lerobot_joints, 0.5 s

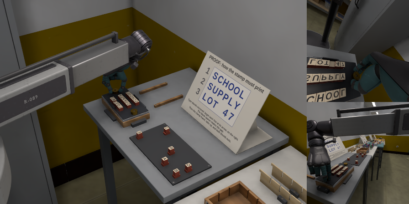R joints -25 86 238 31 -106 -122, 594 352 56, 1 1 -100, -87 49 -1, 24, tips 15 27 122, 24 65 123, 6 67 123, -9 31 78, -19 32 71. Torso joints 693. Base. Camera 175 -1033 963, 32 76 -56, 91 -41 -4
{"j1.pos": -25.5, "j2.pos": 85.6, "j3.pos": 237.8, "j4.pos": 30.9, "j5.pos": -105.8, "j6.pos": -122.1, "grip.pos": 25, "thumb_x.pos": 14.9, "thumb_y.pos": 27.1, "thumb_z.pos": 122.0, "index_x.pos": 24.2, "index_y.pos": 64.7, "index_z.pos": 123.2, "middle_x.pos": 6.1, "middle_y.pos": 66.9, "middle_z.pos": 123.3, "ring_x.pos": -8.6, "ring_y.pos": 31.1, "ring_z.pos": 77.9, "little_x.pos": -18.7, "little_y.pos": 31.9, "little_z.pos": 70.5, "t1.pos": 692.7, "forward.pos": 0.0, "left.pos": 0.0, "turn_left.pos": 0.0}

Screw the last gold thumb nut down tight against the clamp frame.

{"j1.pos": -25.9, "j2.pos": 85.5, "j3.pos": 246.0, "j4.pos": 30.0, "j5.pos": -108.3, "j6.pos": -125.2, "grip.pos": 4, "thumb_x.pos": 16.1, "thumb_y.pos": 41.5, "thumb_z.pos": 118.1, "index_x.pos": 23.1, "index_y.pos": 55.5, "index_z.pos": 121.0, "middle_x.pos": 6.1, "middle_y.pos": 58.7, "middle_z.pos": 120.7, "ring_x.pos": -8.6, "ring_y.pos": 30.1, "ring_z.pos": 73.9, "little_x.pos": -16.5, "little_y.pos": 30.9, "little_z.pos": 66.4, "t1.pos": 692.7, "forward.pos": -0.1, "left.pos": 0.0, "turn_left.pos": 0.0}
